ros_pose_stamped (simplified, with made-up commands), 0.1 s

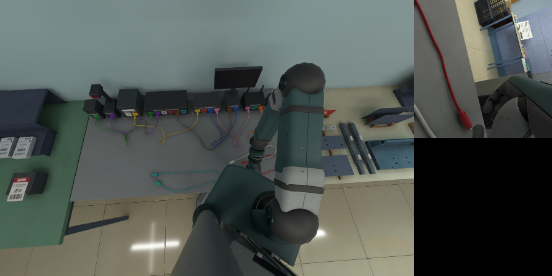R 193 75 31, -37 24 -90, -56 -83 0, 13, tips 17 27 106, 17 67 108, 6 43 74. Base. Head 31 69. Camera -12 202 903, 31 19 -93, 52 -85 0
pose: {position: {x: 0.1932, y: 0.0753, z: 0.0305}, orientation: {x: -0.932, y: 0.284, z: 0.217, w: 0.064}}
gripper: {position: 0.0131}
thumb: {thumb_x: 0.0174, thumb_y: 0.0268, thumb_z: 0.1065}
index: {index_x: 0.0174, index_y: 0.0666, index_z: 0.1075}
middle: {middle_x: 0.0062, middle_y: 0.0432, middle_z: 0.0744}
base: {forward: 0.0000, left: 0.0000, turn_left: 0.000}
head: {pan: 0.547, tilt: 1.200}

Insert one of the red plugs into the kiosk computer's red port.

pose: {position: {x: 0.1936, y: 0.0749, z: 0.0214}, orientation: {x: -0.932, y: 0.284, z: 0.216, w: 0.065}}
gripper: {position: 0.0138}
thumb: {thumb_x: 0.0173, thumb_y: 0.0262, thumb_z: 0.1061}
index: {index_x: 0.0173, index_y: 0.0663, index_z: 0.1075}
middle: {middle_x: 0.0062, middle_y: 0.0433, middle_z: 0.0746}
base: {forward: 0.0001, left: 0.0000, turn_left: 0.000}
